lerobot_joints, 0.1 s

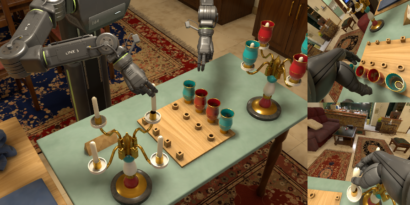R joints 76 58 -71 113 52 -64 94, 584 -187 391, 24 50 -83, 91 -41 1, 10, tips 13 27 105, 20 50 105, 5 49 105, -9 36 47, -18 35 43. L joints 75 66 -89 114 79 -44 0, 483 196 253, 0 0 -100, -65 76 0, 68, tips 13 1 105, 20 -79 106, 5 -79 105, -8 -33 56, -18 -33 50. Torso joints 817. Base. Camera 1187 -771 1090, -53 52 -67, 70 71 -1
{"right_j1.pos": 76.3, "right_j2.pos": 58.5, "right_j3.pos": -70.6, "right_j4.pos": 113.3, "right_j5.pos": 52.2, "right_j6.pos": -63.6, "right_j7.pos": 94.2, "right_grip.pos": 12, "right_thumb_x.pos": 12.8, "right_thumb_y.pos": 26.9, "right_thumb_z.pos": 104.5, "right_index_x.pos": 20.0, "right_index_y.pos": 49.6, "right_index_z.pos": 105.3, "right_middle_x.pos": 4.8, "right_middle_y.pos": 49.5, "right_middle_z.pos": 105.2, "right_ring_x.pos": -8.9, "right_ring_y.pos": 36.2, "right_ring_z.pos": 47.1, "right_little_x.pos": -18.4, "right_little_y.pos": 35.1, "right_little_z.pos": 43.0, "left_j1.pos": 75.4, "left_j2.pos": 65.7, "left_j3.pos": -88.9, "left_j4.pos": 114.4, "left_j5.pos": 79.3, "left_j6.pos": -44.1, "left_j7.pos": -0.3, "left_grip.pos": 84, "left_thumb_x.pos": 12.5, "left_thumb_y.pos": 1.3, "left_thumb_z.pos": 104.5, "left_index_x.pos": 19.9, "left_index_y.pos": -79.2, "left_index_z.pos": 105.8, "left_middle_x.pos": 5.1, "left_middle_y.pos": -79.4, "left_middle_z.pos": 105.2, "left_ring_x.pos": -8.5, "left_ring_y.pos": -33.5, "left_ring_z.pos": 55.7, "left_little_x.pos": -18.3, "left_little_y.pos": -33.0, "left_little_z.pos": 49.7, "t1.pos": 817.0, "forward.pos": 0.0, "left.pos": 0.0, "turn_left.pos": 0.0}

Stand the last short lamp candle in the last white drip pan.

{"right_j1.pos": 76.8, "right_j2.pos": 57.4, "right_j3.pos": -71.5, "right_j4.pos": 113.3, "right_j5.pos": 50.5, "right_j6.pos": -65.8, "right_j7.pos": 93.6, "right_grip.pos": 0, "right_thumb_x.pos": 13.0, "right_thumb_y.pos": 35.6, "right_thumb_z.pos": 102.2, "right_index_x.pos": 19.2, "right_index_y.pos": 45.1, "right_index_z.pos": 103.6, "right_middle_x.pos": 5.2, "right_middle_y.pos": 44.0, "right_middle_z.pos": 103.2, "right_ring_x.pos": -8.6, "right_ring_y.pos": 36.0, "right_ring_z.pos": 46.9, "right_little_x.pos": -18.0, "right_little_y.pos": 34.7, "right_little_z.pos": 42.9, "left_j1.pos": 75.4, "left_j2.pos": 65.7, "left_j3.pos": -88.9, "left_j4.pos": 114.4, "left_j5.pos": 79.3, "left_j6.pos": -44.1, "left_j7.pos": -0.3, "left_grip.pos": 85, "left_thumb_x.pos": 12.4, "left_thumb_y.pos": 1.3, "left_thumb_z.pos": 104.5, "left_index_x.pos": 19.9, "left_index_y.pos": -79.0, "left_index_z.pos": 105.8, "left_middle_x.pos": 5.1, "left_middle_y.pos": -79.6, "left_middle_z.pos": 105.2, "left_ring_x.pos": -8.5, "left_ring_y.pos": -33.4, "left_ring_z.pos": 55.7, "left_little_x.pos": -17.9, "left_little_y.pos": -33.1, "left_little_z.pos": 49.0, "t1.pos": 817.0, "forward.pos": 0.0, "left.pos": 0.0, "turn_left.pos": 0.0}
